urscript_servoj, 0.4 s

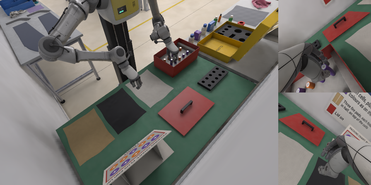R joints 46 73 -92 132 6 -62 100, 491 -272 1003, 0 0 -100, 100 1 0, 30, tips 15 27 134, 26 73 135, 6 74 135, -11 43 71. L joints -2 20 -44 122 -15 -81 48, 446 132 928, 1 0 -100, -100 -1 -1, 12, tips 16 -37 134, 27 -65 135, 7 -65 134, -11 -47 60. Torso joints 918. Base. Camera 1033 -598 1727, -52 33 -79, 65 76 -11
servoj([0.7994, 1.2791, -1.6059, 2.3087, 0.1005, -1.0891, 1.7430]) # right
rq_move(181) # right
set_thumb([0.015, 0.027, 0.134]) # right
set_index([0.026, 0.073, 0.135]) # right
set_middle([0.006, 0.074, 0.135]) # right
set_ring([-0.011, 0.043, 0.071]) # right
servoj([-0.0379, 0.3440, -0.7727, 2.1350, -0.2654, -1.4092, 0.8383]) # left
rq_move(226) # left
set_thumb([0.016, -0.037, 0.134]) # left
set_index([0.027, -0.065, 0.135]) # left
set_middle([0.007, -0.065, 0.134]) # left
set_ring([-0.011, -0.047, 0.060]) # left
set_torso([0.918])
set_base([0.000, 0.000, 0.0000])

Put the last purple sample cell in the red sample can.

set_thumb([0.014, 0.027, 0.134]) # right
servoj([-0.0492, 0.3433, -0.7752, 2.1013, -0.2765, -1.3680, 0.8485]) # left
rq_move(255) # left
set_thumb([0.014, -0.059, 0.126]) # left
set_index([0.024, -0.051, 0.130]) # left
set_middle([0.006, -0.056, 0.130]) # left
set_base([0.000, 0.000, 0.0002])
